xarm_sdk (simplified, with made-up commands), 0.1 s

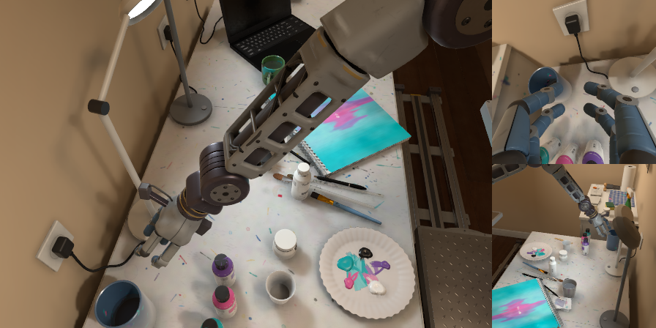R 971 282 187, 59 22 -78, 3 -97 -25, 29, tips 18 -23 146, 18 23 147, -18 23 147, -18 -23 147. Base. Camera 724 528 833, 12 -58 -81, -99 -16 -3
arm.set_servo_cartesian([971.3, 282.3, 186.9, -162.1, -35.1, -9.0])
arm.set_gripper_position(199)
arm.move_thumb(18.4, -22.9, 146.3)
arm.move_index(18.4, 22.6, 146.6)
arm.move_middle(-18.4, 22.6, 146.6)
arm.move_ring(-18.4, -22.6, 146.6)
base.move(0.0, 0.0, 0.0)

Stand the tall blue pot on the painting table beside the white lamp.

arm.set_servo_cartesian([998.2, 327.3, 179.7, -161.3, -33.7, -8.9])
arm.set_gripper_position(202)
arm.move_thumb(18.4, -23.1, 146.4)
arm.move_index(18.4, 22.9, 146.7)
arm.move_middle(-18.4, 22.9, 146.7)
arm.move_ring(-18.4, -22.9, 146.7)
base.move(0.0, -0.2, 0.0)
